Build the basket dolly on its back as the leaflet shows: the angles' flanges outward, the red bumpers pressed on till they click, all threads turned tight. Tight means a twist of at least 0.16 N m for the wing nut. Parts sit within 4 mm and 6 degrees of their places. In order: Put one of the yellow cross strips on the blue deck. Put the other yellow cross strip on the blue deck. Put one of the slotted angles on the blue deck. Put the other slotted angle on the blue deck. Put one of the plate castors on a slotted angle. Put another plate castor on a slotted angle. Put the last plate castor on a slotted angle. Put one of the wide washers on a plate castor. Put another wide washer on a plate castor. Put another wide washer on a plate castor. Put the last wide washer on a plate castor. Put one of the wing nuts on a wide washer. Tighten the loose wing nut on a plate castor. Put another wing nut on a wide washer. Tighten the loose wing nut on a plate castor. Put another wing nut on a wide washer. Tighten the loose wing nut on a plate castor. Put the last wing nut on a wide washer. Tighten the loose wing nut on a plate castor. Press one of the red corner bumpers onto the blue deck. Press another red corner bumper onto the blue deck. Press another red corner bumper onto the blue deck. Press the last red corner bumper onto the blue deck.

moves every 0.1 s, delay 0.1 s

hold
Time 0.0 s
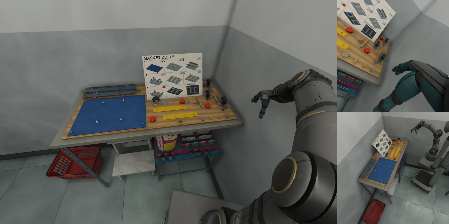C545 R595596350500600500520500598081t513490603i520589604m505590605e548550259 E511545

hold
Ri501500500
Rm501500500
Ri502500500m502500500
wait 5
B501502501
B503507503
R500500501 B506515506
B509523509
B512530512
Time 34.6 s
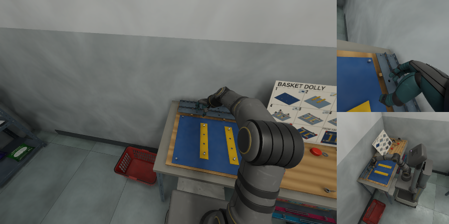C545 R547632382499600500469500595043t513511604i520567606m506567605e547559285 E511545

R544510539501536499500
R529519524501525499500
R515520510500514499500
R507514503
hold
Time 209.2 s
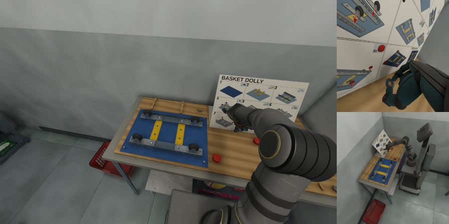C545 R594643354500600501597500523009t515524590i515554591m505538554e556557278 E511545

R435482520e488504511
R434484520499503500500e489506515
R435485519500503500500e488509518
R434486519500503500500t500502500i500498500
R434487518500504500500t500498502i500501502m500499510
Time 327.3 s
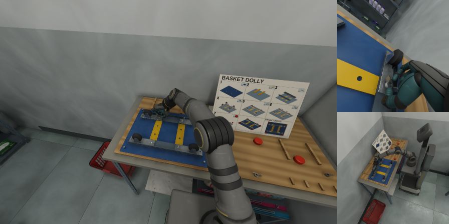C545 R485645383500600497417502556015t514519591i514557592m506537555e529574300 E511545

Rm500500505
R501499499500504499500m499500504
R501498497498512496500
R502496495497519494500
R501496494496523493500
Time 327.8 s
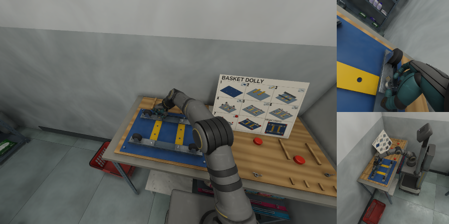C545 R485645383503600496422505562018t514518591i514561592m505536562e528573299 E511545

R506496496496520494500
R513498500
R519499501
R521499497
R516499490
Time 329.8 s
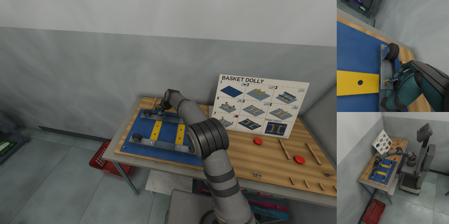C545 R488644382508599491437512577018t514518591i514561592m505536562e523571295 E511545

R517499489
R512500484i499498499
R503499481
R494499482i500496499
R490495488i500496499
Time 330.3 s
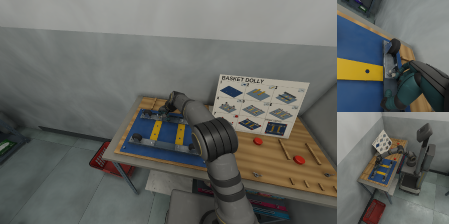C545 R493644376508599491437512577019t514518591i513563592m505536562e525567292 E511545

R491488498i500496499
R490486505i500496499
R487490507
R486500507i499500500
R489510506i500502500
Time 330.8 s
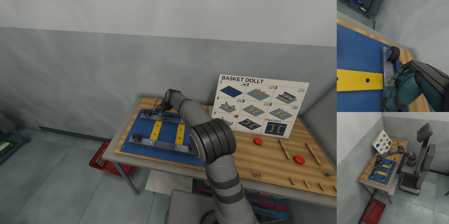C545 R488640377508599491437512577017t514518591i514559591m505536562e524566291 E511545

R495513509
R502509512
R509503513
R514499509
R518499503
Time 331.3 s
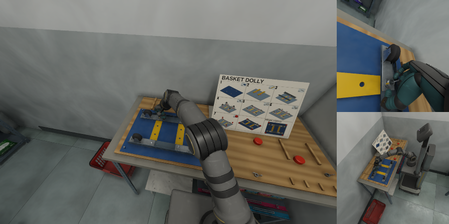C545 R487644381508599491437512577017t514518591i514561591m505536562e522571295 E511545

R520499496
R517499490
R511500484i499498500
R503499481
R494499481i500496500
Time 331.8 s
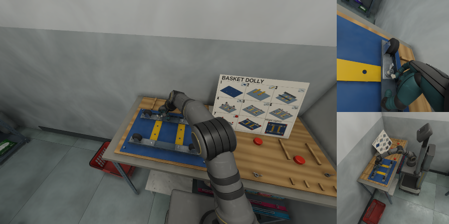C545 R493644378508599491437512577019t514518591i513563592m505536562e525568293 E511545

R490495488
R491488499
R491486506i500497499
R487490507i500498499
R487501507i500500499
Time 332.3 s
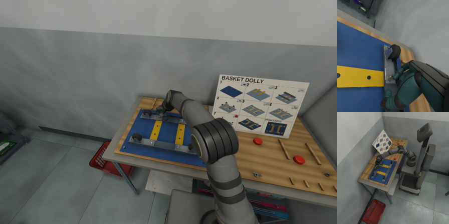C545 R489641376508599491437512577017t514518591i514559591m505536562e525566290 E511545

R489510506i500501500
R493513505
Ri500501501
hold
Ri500501500
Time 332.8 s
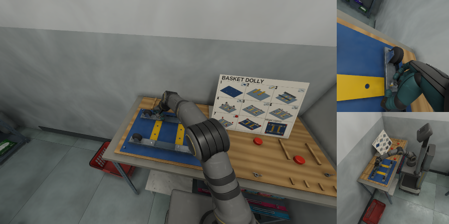C545 R485644378508599491437512577017t514518591i514560592m505536562e522569293 E511545

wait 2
R504499506
R508499512
R513500512
R517500507
R518499499
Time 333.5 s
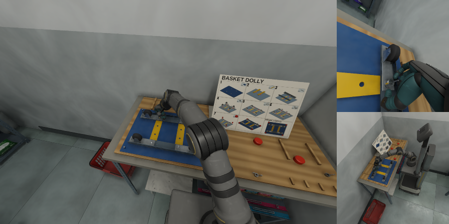C545 R487644381508599491437512577018t514518591i514561591m505536562e523571295 E511545

R519499493
R514499486
R507500482i500497500
R498500481
R491498484i500495499e494493488
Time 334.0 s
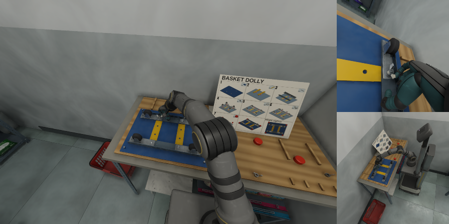C545 R493644378508599491437512577019t514518591i514564592m505536562e526567292 E511545

R490491493
R491486502
R489487507
R487495507
R488506507i500501500
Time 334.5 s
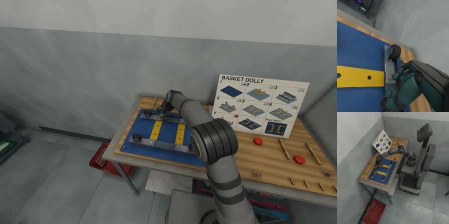C545 R489641376508599491437512577017t514518591i514559591m505536562e524566290 E511545

R491513507i500502500
R498512510
R505506513
R512501511
R517499507
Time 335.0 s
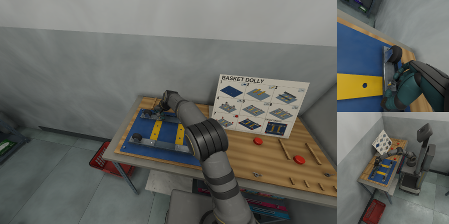C545 R486644380508599491437512577018t514518591i514561591m505536562e522571294 E511545

R518498499
R519499493
R514499486
R508500482i500497500
R498499481i500496500
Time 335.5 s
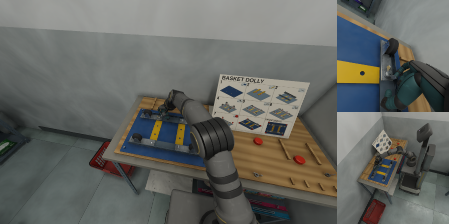C545 R493644380508599491437512577019t514518591i514563592m505536562e525568293 E511545

R491498484
R490491494i500496499
R492486503
R489487507i500497499
R487495507i500499500
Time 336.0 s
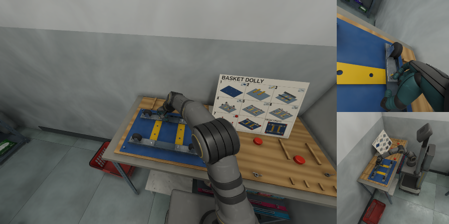C545 R490642375508599491437512577017t514518591i514559591m505536562e525566290 E511545

R487506507i500501500
R491513507i500502500
R498512510
R505506513
R513501511
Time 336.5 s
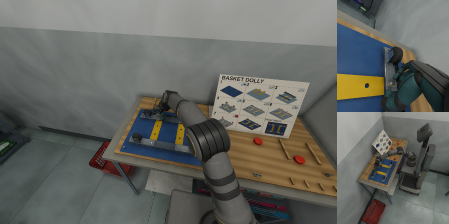C545 R486644379508599491437512577017t514518591i514560591m505536562e522570293 E511545

R517499507
R518498499
R519499494
R514499486
R508500482
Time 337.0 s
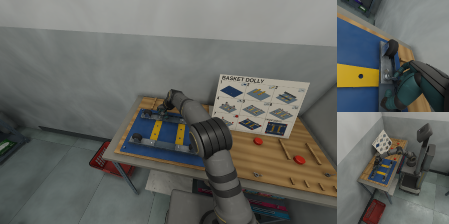C545 R491644381508599491437512577019t514518591i514563592m505536562e525570294 E511545

R499499481i500497500
R492498484i500496500
R490491493
R491486502i500496499
R489487507
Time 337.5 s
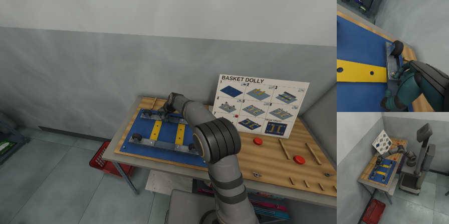C545 R491644375508599491438512577018t514518591i514561592m505536562e525565290 E511545

R487495507
R488506507i500501500
R491513506i500502500
R495512504
hold
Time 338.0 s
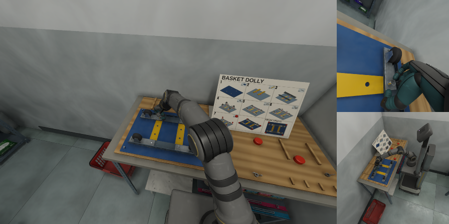C545 R486643378508599491437512577017t514518591i514560591m505536562e523569293 E511545

hold
hold
R504499506
R508499512
R513499512
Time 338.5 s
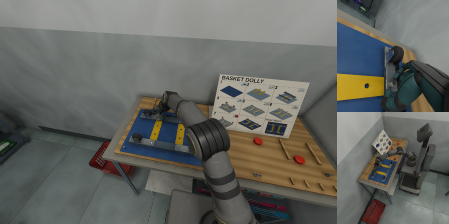C545 R486645379508599491437512577017t514518591i514561591m505536562e522570294 E511545

R517499507e503501503
R518499499
R519499493
R515500486
R508500482
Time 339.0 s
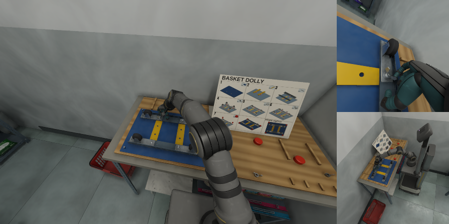C545 R492645380508599491437512577019t514518591i514563592m505536562e524570294 E511545

R498499481i500497500
R491498484i500496500
R490491494
R491486503i500496499
R489487507
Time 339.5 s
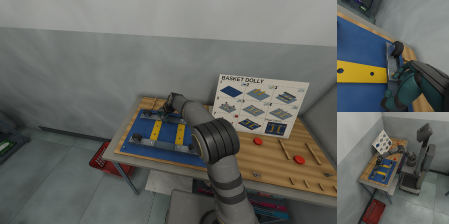C545 R491643375508599491438512577018t514518591i514560592m505536562e525565290 E511545

R487495507
R488506507i500501500
R491513507i500502500
R498512510
R505506513
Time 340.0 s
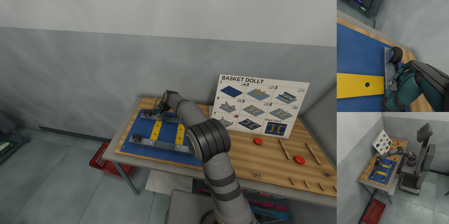C545 R486644378508599491437512577017t514518591i514560591m505536562e522569293 E511545

R512501511
R517499507
R519499499
R520499493
R514499486
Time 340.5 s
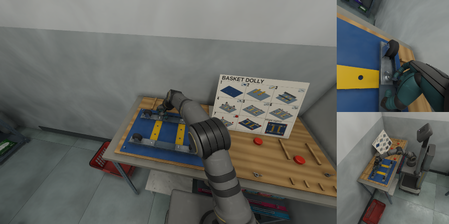C545 R491645381508599491437512577018t514518591i514563592m505536562e524571295 E511545

R507499482
R498499481i500496500
R491499483
R491499489
Ri500497499
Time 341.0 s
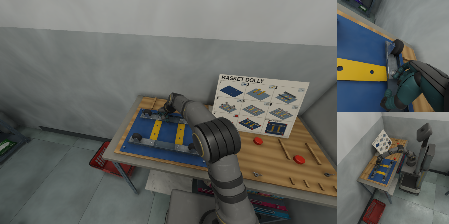C545 R491645374508599491438512577018t514518591i513562592m505536562e525566290 E511545

hold
Ri501496499
hold
R498498498t500502500i501495499
R496492501t500504500i501494500
R493486506500497500500t500504500
R487487517500488500500t500500499i500499500
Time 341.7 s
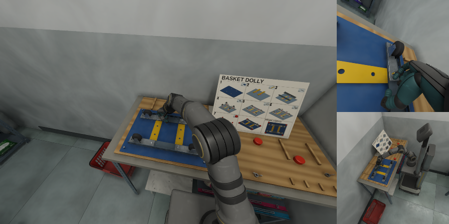C545 R491644374508599491438512578015t514520591i514559592m505536562e525565290 E511545

R485494526500480500500t500502499i500498499m500500499
R490504522500482500500t500504499i500496498m501500497
R496509512t500500501i500499500m500501501
R500510502t500499500i500499500
R501509500500503500500t500499501i499502501m500500502
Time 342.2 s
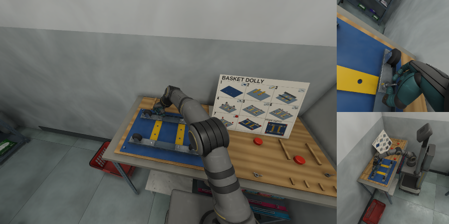C545 R486643382510599492424512563009t514524590i515554591m505536560e525574298 E511545

R501506500500520500500i500501500
R501503500500540500500
R501500499501555500500e462493472
R502499499501560500500
R502499499501561500500
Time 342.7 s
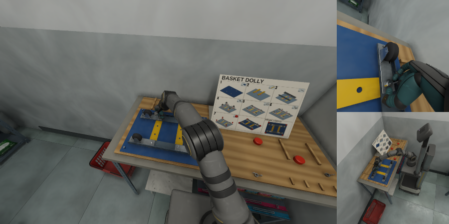C545 R486646382506599488454513588011t514523591i515555591m505536562e518572294 E511545

R502499500501559500500
R502498501501554500500t502501499
R501498501501545500500i499500501
R502499500501530500500
R502499500
